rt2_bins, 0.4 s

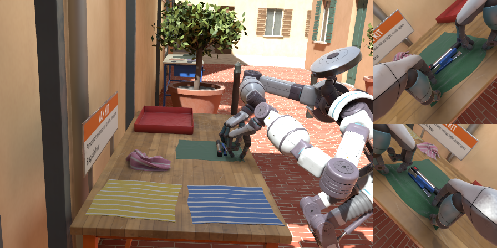R 643 8 870, 3 0 -100, 96 27 3, 29, tips 22 36 152, 30 83 153, 6 87 154. L 644 208 870, 1 1 -100, -97 25 -1, 11, tips 22 -35 152, 24 -78 153, 9 -54 90. Base. Camera 882 1900 1459, 0 -97 -26, -100 -2 4

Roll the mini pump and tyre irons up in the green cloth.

0 130 128 128 128 128 128 255 129 137 125 128 119 126 128 122 127 130 128 128 128 128 128 255 129 116 125 130 139 125 128 128 124 128 128 128
